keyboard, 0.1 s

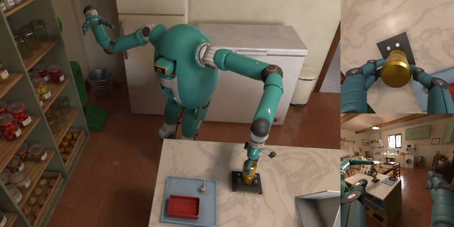R -381 533 1361, 39 7 -92, -92 -1 -39, 126, tips 0 -75 146, 12 74 147, -12 74 147. L 336 933 769, 1 100 0, -52 0 -86, 46, tips 0 31 145, 12 -32 146, -12 -33 147. Base. Camera 1047, -1 63 78, 100 2 0

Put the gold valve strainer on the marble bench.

L> r9 x15
